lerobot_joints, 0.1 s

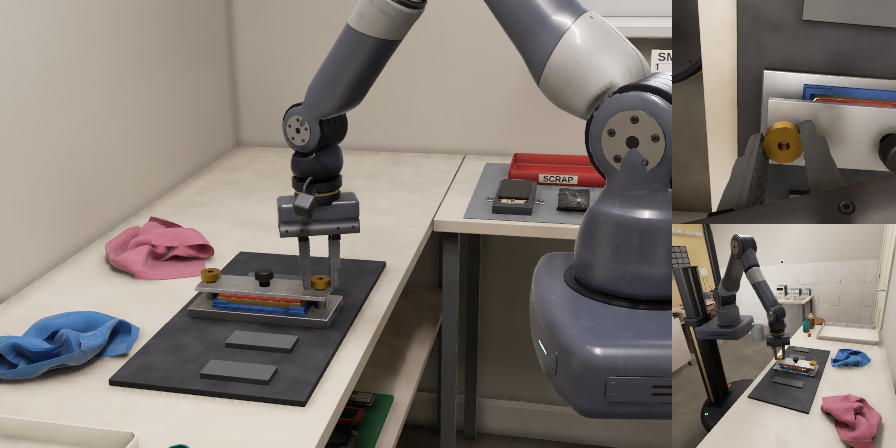R joints 32 53 90 0 37 -132, 442 -239 68, 0 0 -100, 98 18 0, 27. Torso joints 539. Base. Camera 323 979 557, 7 -95 -32, -100 -7 -2
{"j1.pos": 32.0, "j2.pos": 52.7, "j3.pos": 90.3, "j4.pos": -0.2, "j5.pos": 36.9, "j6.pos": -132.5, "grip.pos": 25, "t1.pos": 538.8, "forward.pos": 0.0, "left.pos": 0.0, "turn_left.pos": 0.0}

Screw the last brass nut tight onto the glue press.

{"j1.pos": 32.0, "j2.pos": 52.8, "j3.pos": 90.2, "j4.pos": -0.2, "j5.pos": 37.0, "j6.pos": -103.9, "grip.pos": 15, "t1.pos": 538.8, "forward.pos": -0.1, "left.pos": 0.0, "turn_left.pos": 0.0}
